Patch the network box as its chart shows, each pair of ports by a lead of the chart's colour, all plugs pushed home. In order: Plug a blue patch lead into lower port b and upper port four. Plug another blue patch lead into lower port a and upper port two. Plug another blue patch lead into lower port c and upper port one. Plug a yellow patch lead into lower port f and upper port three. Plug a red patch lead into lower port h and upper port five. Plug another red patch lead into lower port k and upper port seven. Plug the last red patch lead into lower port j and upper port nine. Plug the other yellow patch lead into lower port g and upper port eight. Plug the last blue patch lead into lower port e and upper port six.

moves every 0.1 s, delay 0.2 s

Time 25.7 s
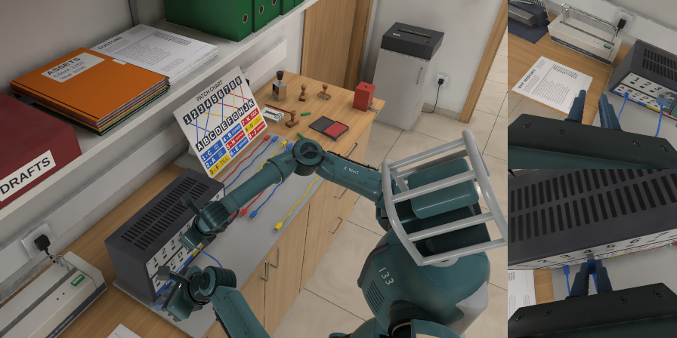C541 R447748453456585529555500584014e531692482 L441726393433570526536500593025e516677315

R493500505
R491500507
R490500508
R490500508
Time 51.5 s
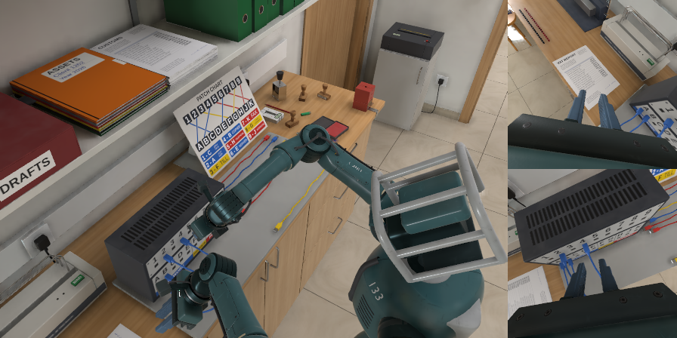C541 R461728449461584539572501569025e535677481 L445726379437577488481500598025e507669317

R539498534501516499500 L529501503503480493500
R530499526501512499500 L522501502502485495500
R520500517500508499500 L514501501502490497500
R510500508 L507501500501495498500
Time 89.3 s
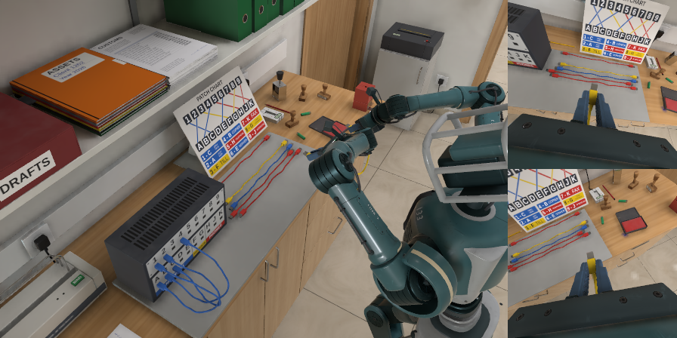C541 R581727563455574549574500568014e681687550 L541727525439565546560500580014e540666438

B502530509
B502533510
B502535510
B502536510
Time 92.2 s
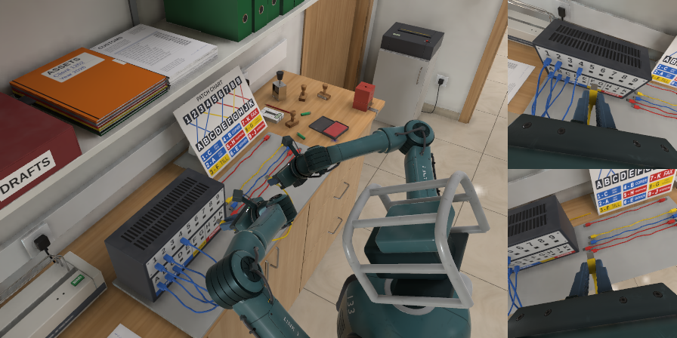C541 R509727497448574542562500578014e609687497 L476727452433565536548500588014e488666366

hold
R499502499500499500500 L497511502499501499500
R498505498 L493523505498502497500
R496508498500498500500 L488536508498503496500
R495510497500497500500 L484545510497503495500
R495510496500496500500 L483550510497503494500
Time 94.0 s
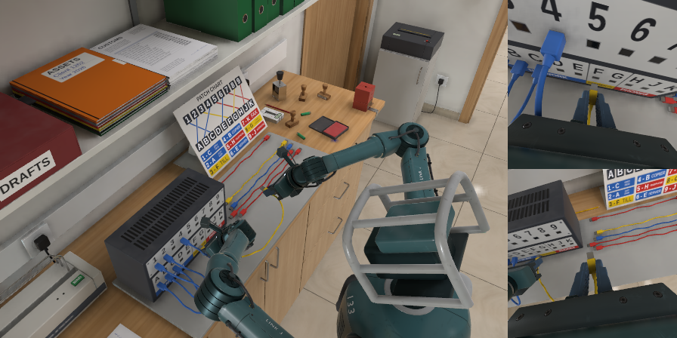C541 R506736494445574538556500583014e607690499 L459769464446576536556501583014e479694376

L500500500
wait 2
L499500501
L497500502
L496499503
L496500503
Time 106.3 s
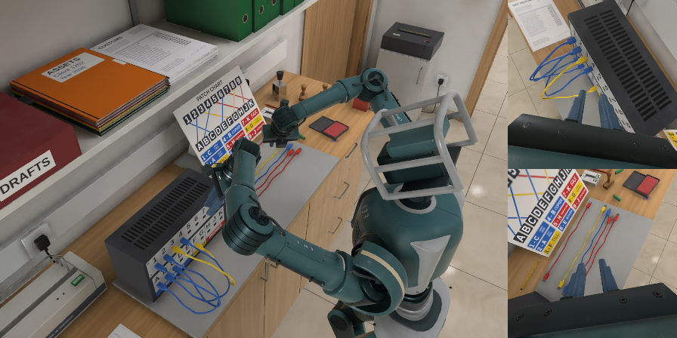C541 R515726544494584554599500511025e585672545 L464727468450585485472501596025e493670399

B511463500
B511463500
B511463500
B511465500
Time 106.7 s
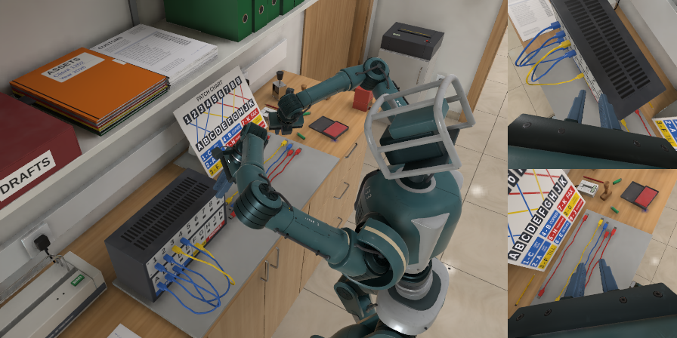C541 R520726561494584554599500511025e590672562 L469727485450585485472501596025e498670416

B510467500
B510468500
B510469500
B509471500
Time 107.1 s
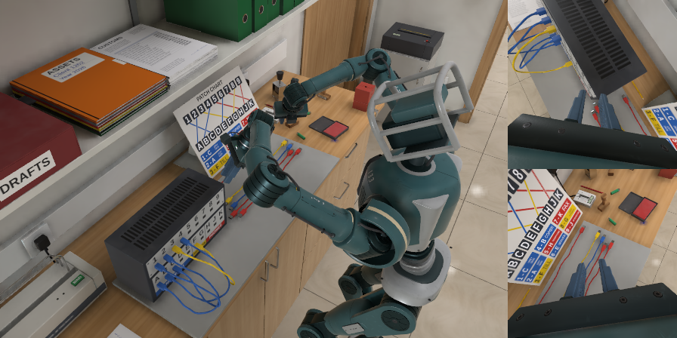C541 R525726577494584554599500511025e595672578 L474727501450585485472501596025e503670432

B508473500
B507475500
B507477500
B507479500
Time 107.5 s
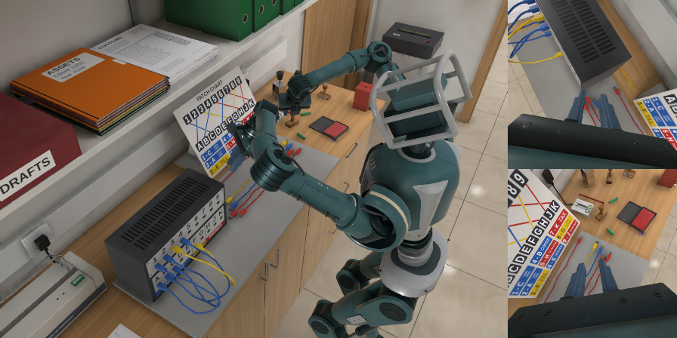C541 R529726589493584554599500511025e599672591 L478727513450585485472501596025e507670445

B506481500
B505484500
B504487500
B503489500
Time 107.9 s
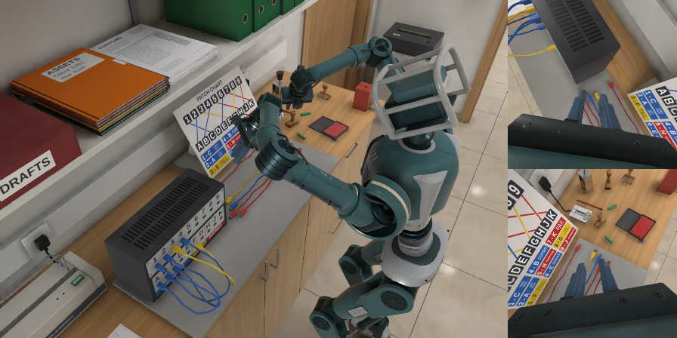C541 R531727599494584554599500511025e602672601 L481727522450585485472501596025e510670455

B502491500
B502494500
hold
hold
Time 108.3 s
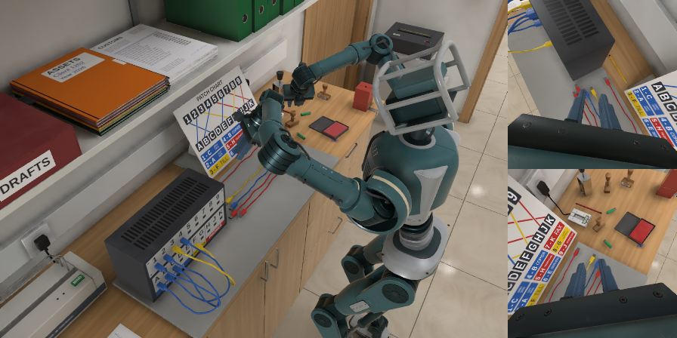C541 R533726603493584554599500511025e603672606 L482727527450585485472501596025e511670460

hold
hold
hold
hold
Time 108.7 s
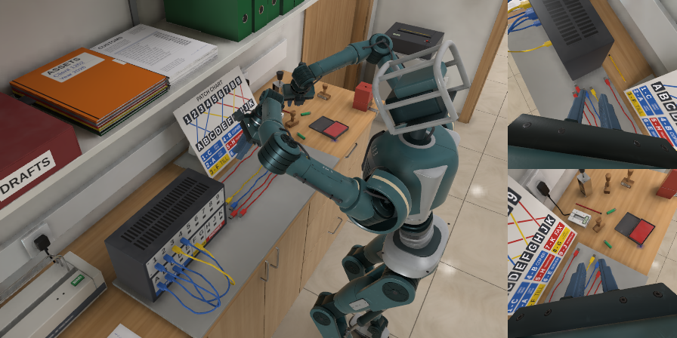C541 R533726603493584554599500511025e603672607 L482727527450585485472501596025e511670460

hold
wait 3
R494510503500504501500 L494510504501495501500
R486521507500510502500 L488521509501490503500
R477533511499515503500 L481534515501485504500
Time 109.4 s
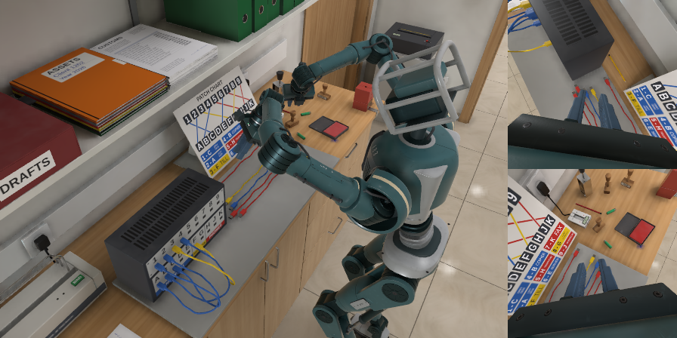C541 R533727603494584555599501511025e603672607 L482727527449585485471500596025e511670460

R472540513499519504500 L477542519502481505500
R470545514500521504500 L475546520502478507500
R470546514501521505500 L474547520502478507500
R470545514501521505500 L474546520501478507500
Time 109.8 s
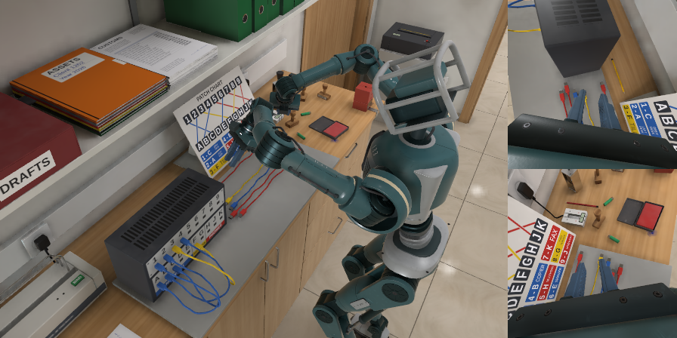C541 R522742608503584554599505485025e592681604 L473743534449582474448496586025e509677473

R471543513501520505500 L475544519500479507500
R475537511502516504500 L480539516500483506500
R480531509502513503500 L484532513500486505500
R487525506501509503500 L489525508500491504500
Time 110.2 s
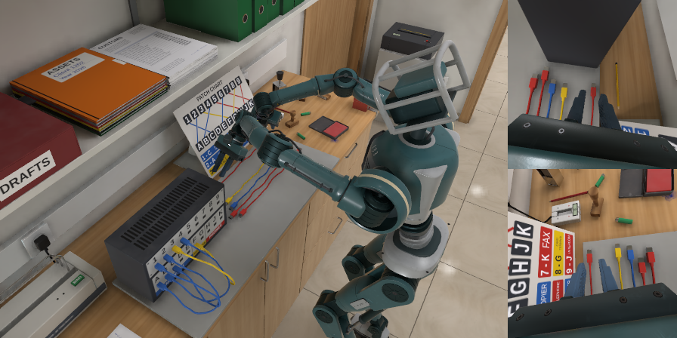C541 R509761614515584552589512456025e576698594 L462762543453578458424489564025e511696495

R494520503501504502500 L495520504500496502500
R498512501 L498513501
R499506500 L499507500
R499503500500500500500 L499503500
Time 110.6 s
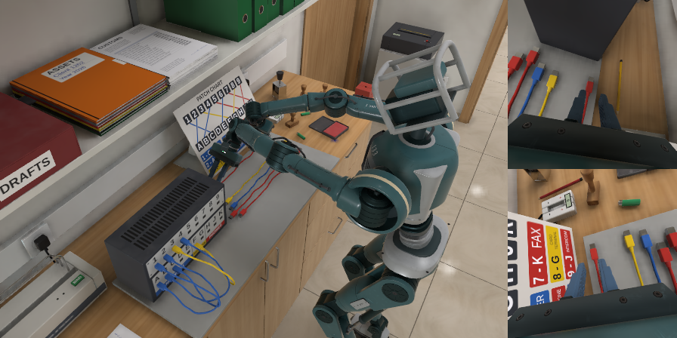C541 R505772617518584551583515446025e569712582 L459773546455576453418485555025e517712507

L500502501
R500501500
L500500500
hold
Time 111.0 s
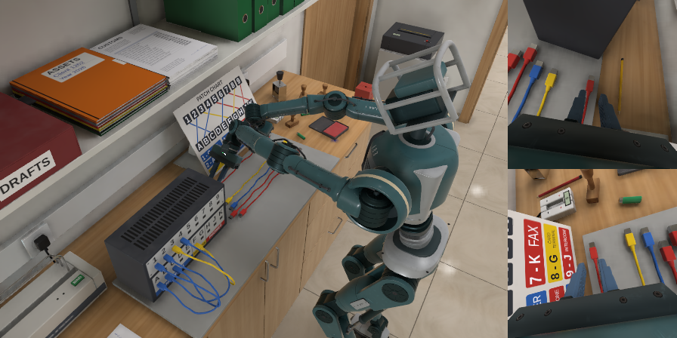C541 R504773616518584551583515446025e568714581 L458774546455576453418485555025e518714508

L500499500500499500500
hold
hold
R501500501 L499501499
R504505506 L496505493
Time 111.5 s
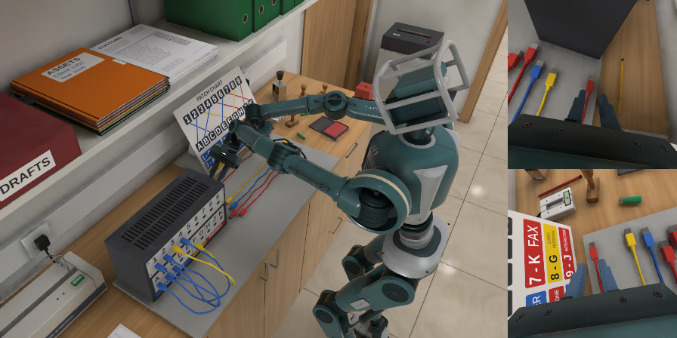C541 R504773617518584551583515446025e568714581 L458774546455576453417485554025e518714508

R507510512 L492510486
R508512513 L491511485
R507511510 L493511488
R505511507 L495510493
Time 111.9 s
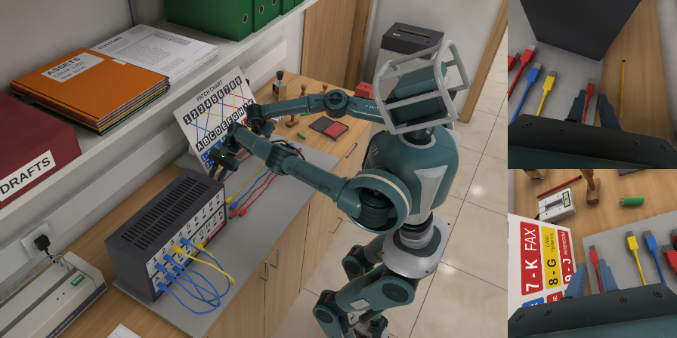C541 R506775619518584551583515446025e569714584 L456776543455576453418485555025e516714505

R503510504499498499500 L497510496500502499500
R502507502498494496500 L499508498498505497500
R500505501497490494500 L500505499496508494500
R500503500496489493500 L500503500495509494500
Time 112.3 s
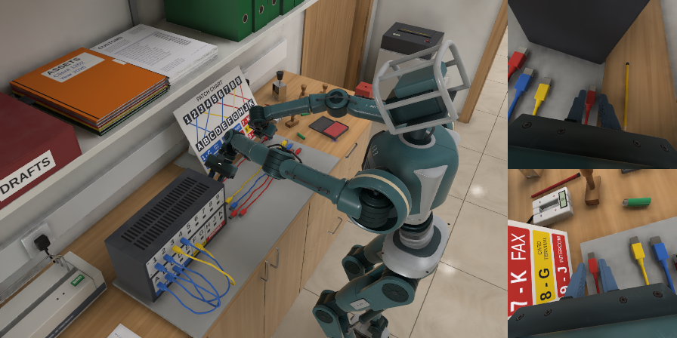C541 R508780623518584551584514447025e571716587 L454781540455576453418486556025e514715503

R500502500497490494500 L500503500496507495500
L500503499498504497500
R499501500
hold
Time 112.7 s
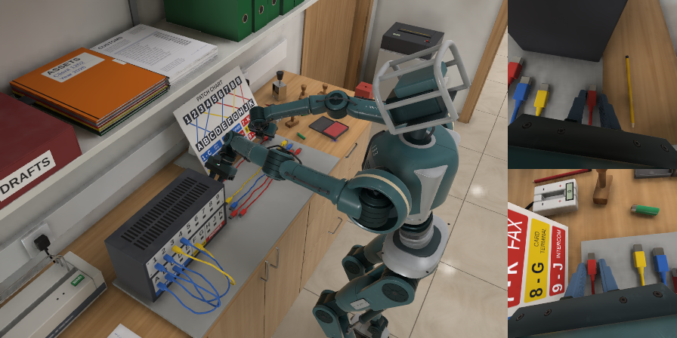C541 R509781623518585550592504460025e571717587 L454782539455576453424496565025e514716503

hold
R500500500500500500475 L500503500500500500475
hold
hold
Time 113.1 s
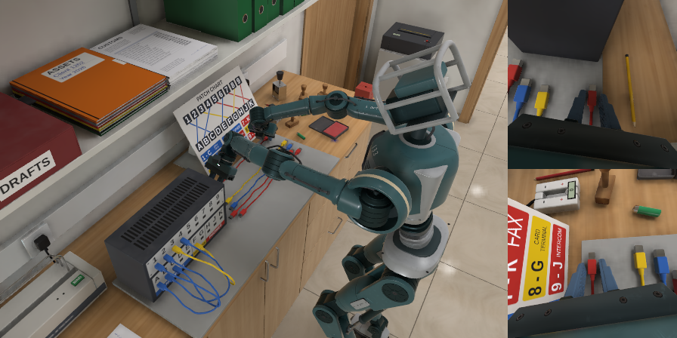C541 R508781623518585550592503461025e571717587 L454782539455577454425497566024e514716503

L499502500
hold
hold
hold
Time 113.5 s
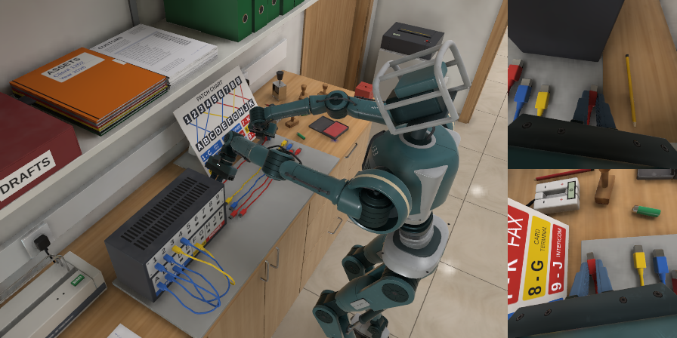C541 R509781623518585550592503461014e571717587 L454782539455576454425497566014e514716503

hold
R499501501
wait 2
R500490499 L500490501
R501477499500499500500 L501477502500501500500
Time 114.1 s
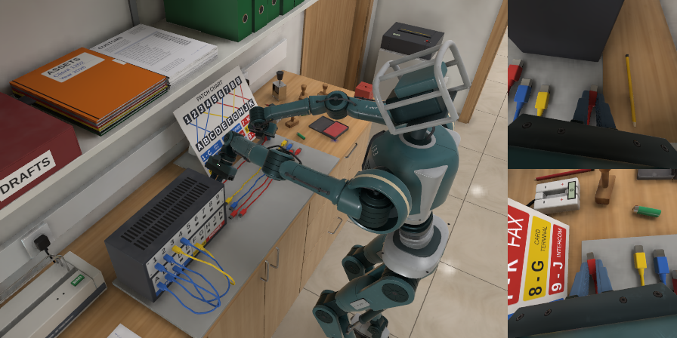C541 R508781623518585550592503461014e571717587 L454782539455577454425497566014e514716503

R507462500500495500500 L506460505500506500500
R515453501501492499500 L513451508499511501500e492459481
R521449501501488499500 L518447511499516501500e494457480
R526450500501485499500e536451529 L522450514498520501500
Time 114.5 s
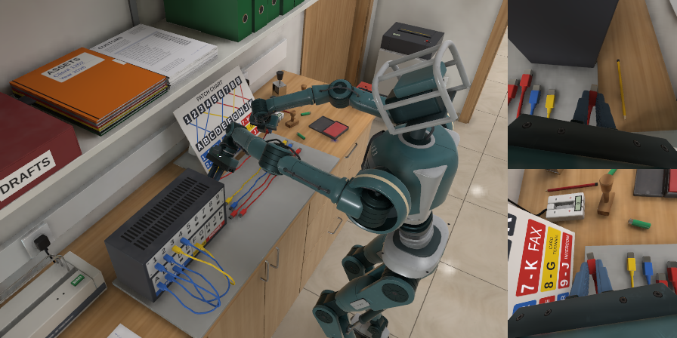C541 R510769623516584552594503466014e574709592 L456770541452576456430497571014e512708500

R530452500502483499500 L527452517498523502500
R532456499503481498500 L532456520498526502500
R533461497503479498500 L536461524498529503500
R534465495503478499500 L539467527499530503500
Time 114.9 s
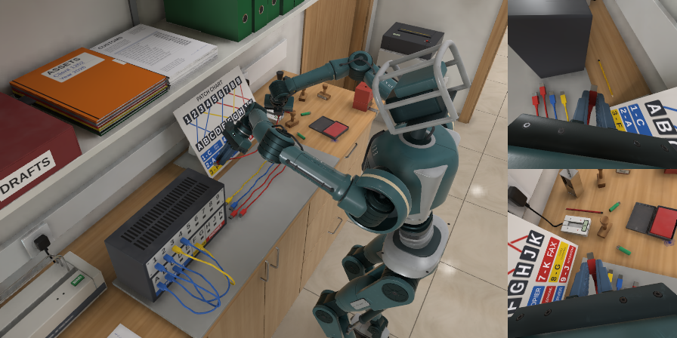C541 R522748623503582557599503490014e590688605 L467748547438574472457497590014e511689491

R532472495503477499500 L540473528499530503500
R530477494503477499500 L542477529499531503500
R529483492503477500500 L544483530500531503500
R528487491504477501500 L546487531501531503500
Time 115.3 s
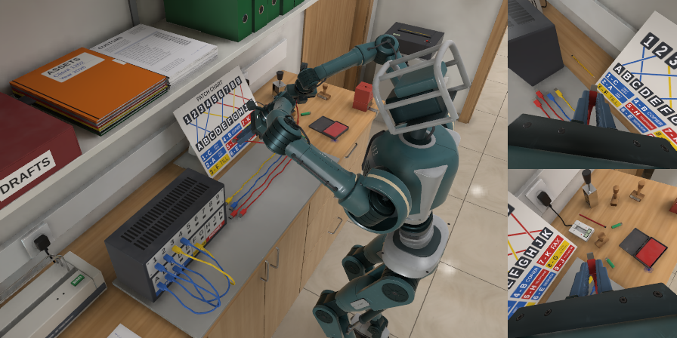C541 R537734621484579559597501524014e612677614 L485734559428570503502499600014e514676486

R526491491504478501500 L545491531501530503500
R522494492503480501500e543508507 L541493529501527503500e505494501
R516496494502485501500 L532496522501521502500e504495501
R511497496501490500500 L522498514501514501500
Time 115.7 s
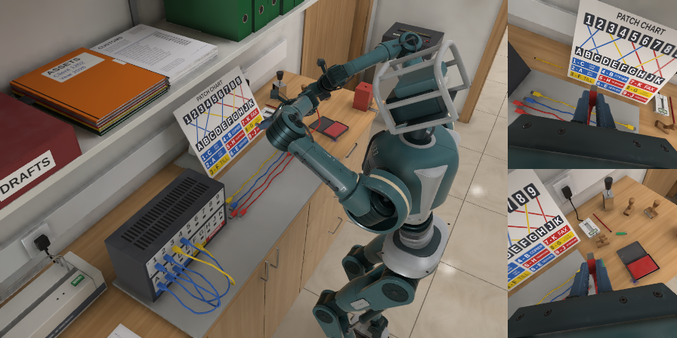C541 R549728617463575555583500556014e634677620 L505729572434566535547499588014e517671484

R505498498500495500500 L510499507501507500500
hold
hold
L500500500500500500500
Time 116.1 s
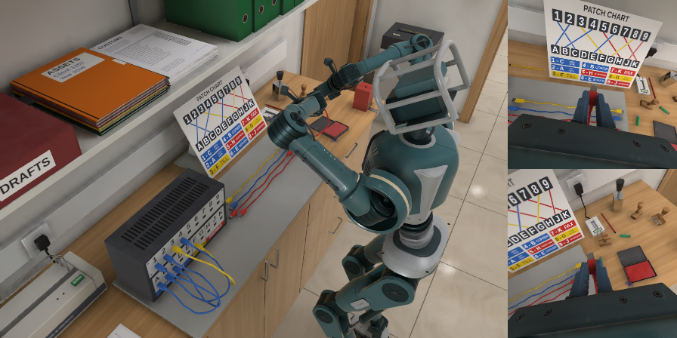C541 R553727615456574550575500566014e644680621 L513728578440565548562500578014e518670484

L500500500
B499502501
B498505501
B497509502
R500500499 B496513504
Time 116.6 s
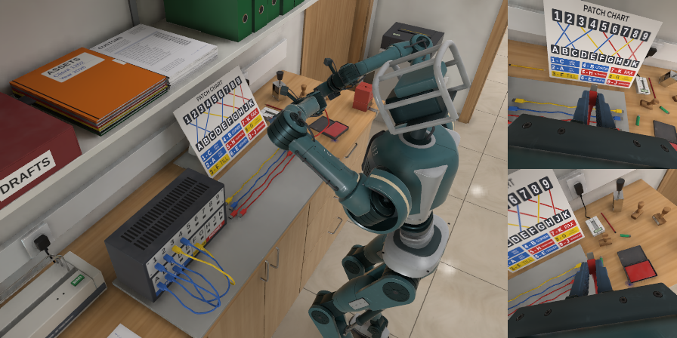C541 R553727615456574550575500566014e644680621 L513728577440565548562500578014e518670484

B494516505
B493519506
B492523506
B491525507
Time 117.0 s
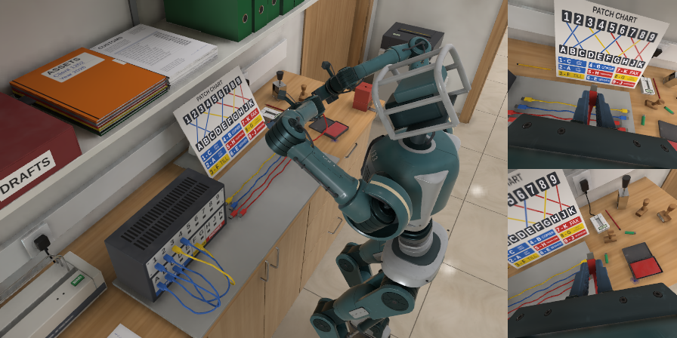C541 R550727608455574550574500567014e642680616 L511728569440565547561500579014e516670477

B490528508
B490530509
B489532509
B488534510
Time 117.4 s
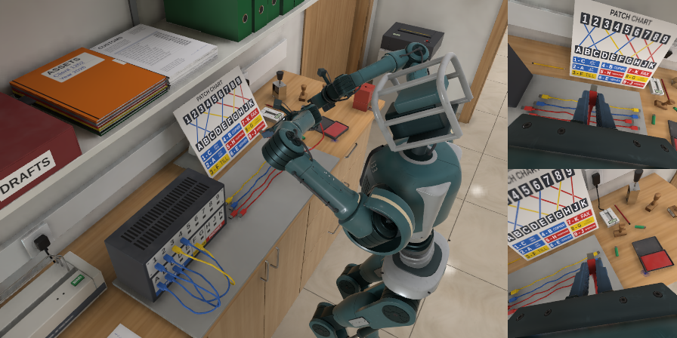C541 R544727594454574549573500569014e636680605 L506728555439565546559500580014e514670464

B487535510
B487536510
B487537511
B487538511
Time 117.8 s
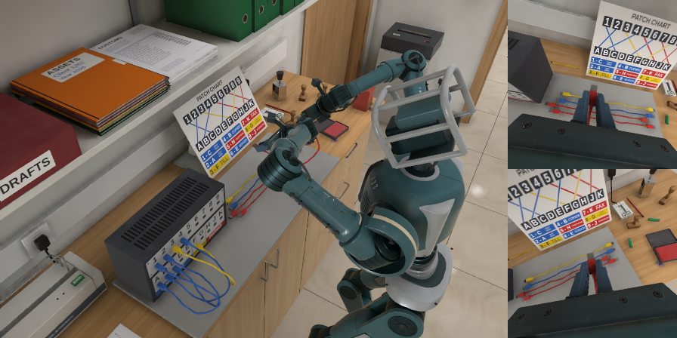C541 R537727576453574547571500571014e629680590 L500728535437565544557499582014e511670445

B487538511
B487537511
L500500500 B487536511
B487535510
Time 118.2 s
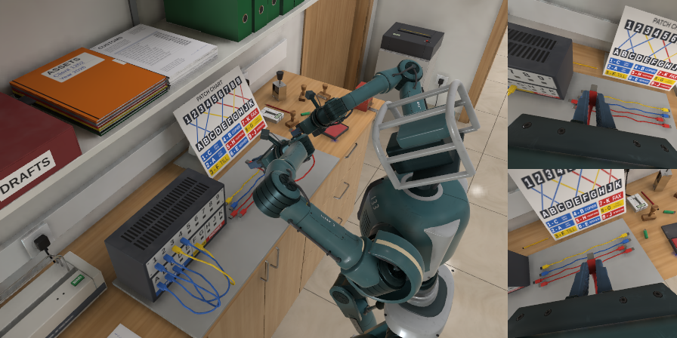C541 R530727556451574546568500573014e621680573 L494728514436565542554499584014e508670424

B488535510
B488533509
B489531509
B490528508
